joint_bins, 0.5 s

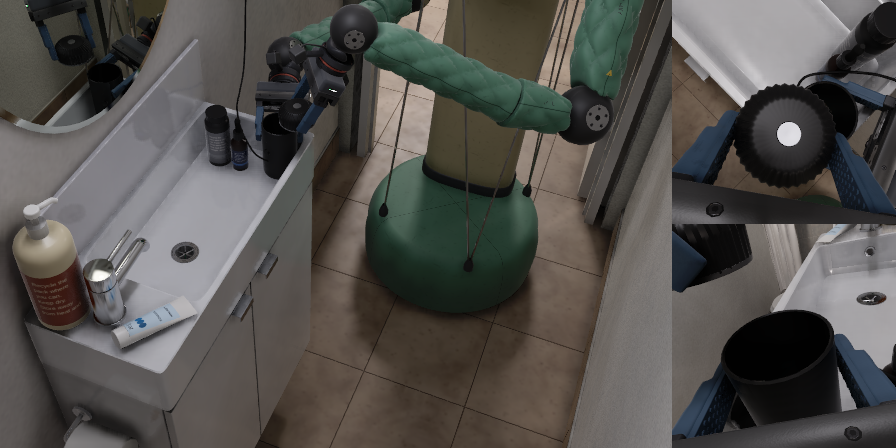R joints -17 -3 15 119 58 -42 124, 625 -292 102, 92 33 -22, 34 -94 -1, 74. L joints 37 7 -60 106 -149 87 14, 641 -239 187, 27 -40 -88, -83 -56 0, 71. Torso joints 849. Camera 1805 267 1247, -64 -23 -73, -37 93 3

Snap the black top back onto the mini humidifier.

128 128 128 127 130 130 125 144 126 119 118 117 124 113 122 142 128
